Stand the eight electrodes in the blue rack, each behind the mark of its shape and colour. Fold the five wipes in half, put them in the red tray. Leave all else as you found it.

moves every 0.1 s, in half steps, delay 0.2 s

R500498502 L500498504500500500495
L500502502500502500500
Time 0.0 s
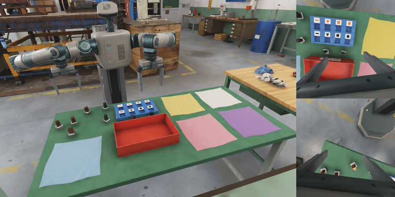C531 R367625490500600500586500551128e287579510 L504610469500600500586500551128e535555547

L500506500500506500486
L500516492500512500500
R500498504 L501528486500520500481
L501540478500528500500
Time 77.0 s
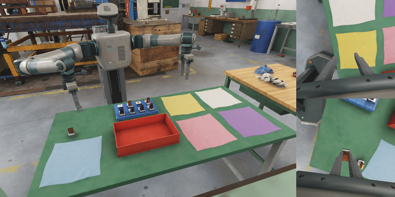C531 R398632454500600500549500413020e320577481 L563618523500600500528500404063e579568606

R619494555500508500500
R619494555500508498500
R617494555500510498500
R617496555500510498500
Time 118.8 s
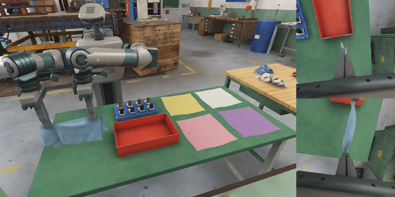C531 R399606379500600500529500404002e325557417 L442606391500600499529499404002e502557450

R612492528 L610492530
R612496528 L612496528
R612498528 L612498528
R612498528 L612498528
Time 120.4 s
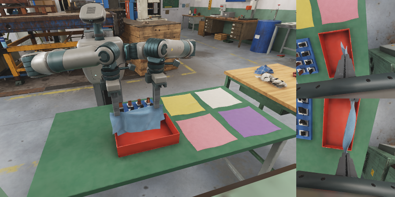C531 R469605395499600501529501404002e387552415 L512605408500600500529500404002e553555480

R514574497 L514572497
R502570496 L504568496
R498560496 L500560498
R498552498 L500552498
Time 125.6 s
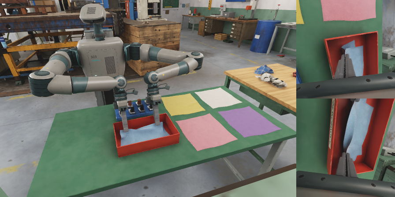C531 R469651420512591461526459413002e384573412 L512651432512591461527459413002e573582507

hold
hold
hold
R498498502498500498515 L498498502498500500515
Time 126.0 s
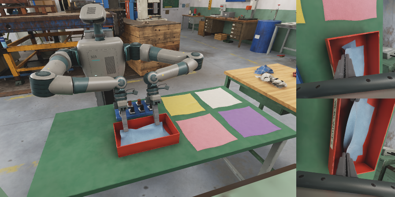C531 R469652420512591460526458413002e385574412 L512652433512591460526458413002e573583508

hold
hold
R498498500500500500500
hold
hold
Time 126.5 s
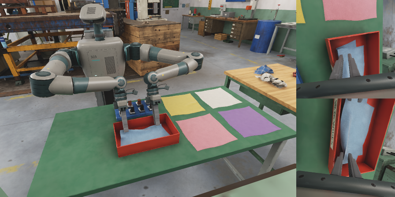C531 R469652421512591459526458413017e385574412 L512652433512591459527458413017e573583509

hold
R498494502 L496494502502500500500
R496490502502500502500 L496490502504500500500
R496480504506500502500 L496478502506500502500
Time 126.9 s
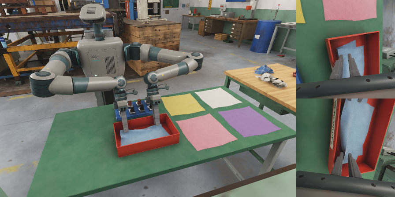C531 R469652420512591460526458413017e385574412 L512652433512591459527458413017e573583509

R496468504508500502500 L498468502508500502500
R498456502514500503500 L498456502512500503500
R498446500518500505500 L498446500520500505500
R500440498526500507500e494480500 L500442498526500507500e489452475
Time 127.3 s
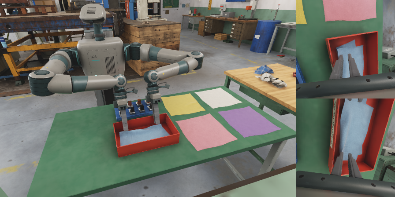C531 R468649421511592462527461412017e385572412 L512649433511592462527461412017e573581508

R500438496531500508500e492468500 L500436494531500508500
R500438494535500510500e498468502 L500436494535500510500
R500436492535500510500 L500434494535500510500
R502438494535500508500 L498438494535500510500
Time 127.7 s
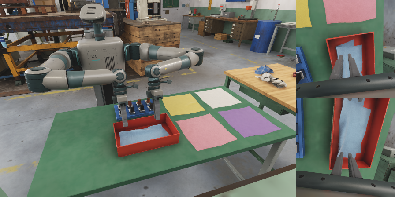C531 R469640420507597475528474407017e383568412 L512640433508597475528474408017e572574505

R502442496531500508500 L498442494531500508500
R500452498524500507500 L498452496524500507500
R498464498518500505500 L498464498518500505500
R498478500 L498478500
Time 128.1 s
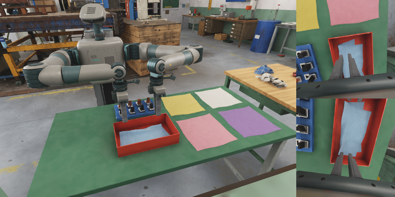C531 R469631419502600493529493404017e383564412 L512631432502600494529493405017e569568499

hold
hold
L498496502
L498496502500500500500
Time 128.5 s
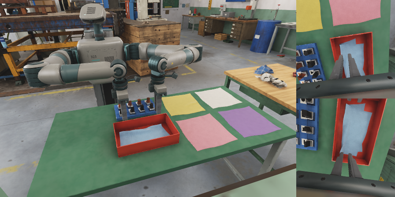C531 R469628419500600500529500404017e384563413 L512628431500600500529500404017e567566496

hold
R498498500 L498498500
R496500494 L504500498
R493504486500500500495 L512504493500500500495
R488510473 L523510487
R486516459500500500496 L535516478500500500492
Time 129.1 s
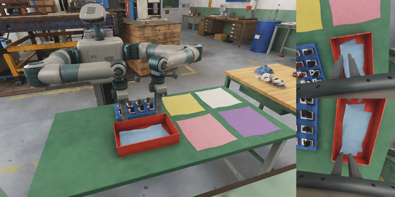C531 R469628418500600500529500404017e384563413 L513628431500600500529500404017e567566496

R481520445 L546520471
R478524435500500500492 L554524467500500500494
R476526431 L560526465
R478530433 L558530467
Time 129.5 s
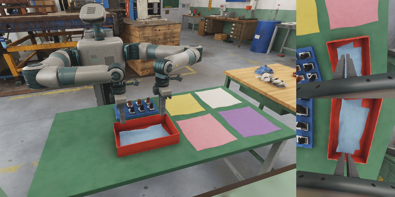C531 R467630411500600500529500404000e382564412 L519630427500600500529500404000e567568497

R481542445 L548540471e500518498
R486552459 L535552480e498520494
R489564475 L519564489
R493572488 L508570496
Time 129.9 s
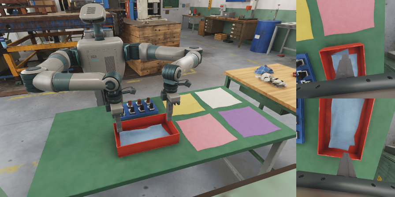C531 R464636401500600500529500404000e380568411 L528636422499600501529501404000e568570497

R496572496 L502570498
R498570500 L500568502
R498560502 L498560500
R498552502 L496552502
